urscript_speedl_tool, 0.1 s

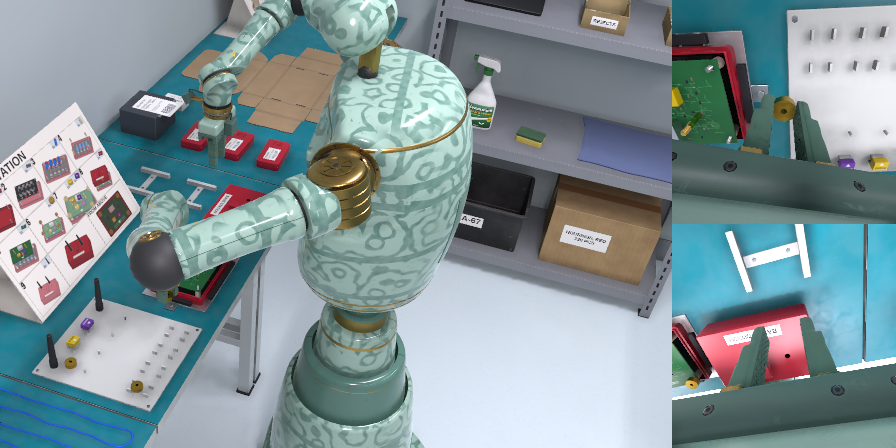R -183 1096 1646, 0 100 1, 31 -1 95, 32. L -234 1159 1225, 0 100 0, -54 0 -84, 20. Base. Camera 1226, 6 61 79, 100 -10 0

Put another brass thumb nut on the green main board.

speedl(in_tool([0.000, 0.000, 0.000, 0.00, 0.00, 0.00]), a=5) # right
rq_move(181) # right
speedl(in_tool([0.039, -0.100, -0.024, 0.03, 0.03, -1.87]), a=5) # left
rq_move(229) # left
set_base([0.000, 0.000, 0.00])
